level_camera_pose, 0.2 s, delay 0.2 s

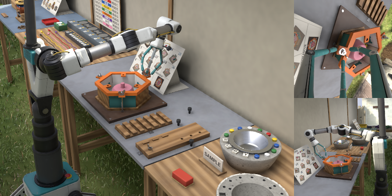R -2 992 2194, -35 89 -30, -84 -44 -32, 50, tips 0 -31 199, 27 16 200, -27 16 199. Base. Camera 1138, 0 47 88, 100 1 0
R500748799465589470416456468050t500500500i500500500m500500500 B500500500

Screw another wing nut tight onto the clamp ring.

R498748797486598488409482462050
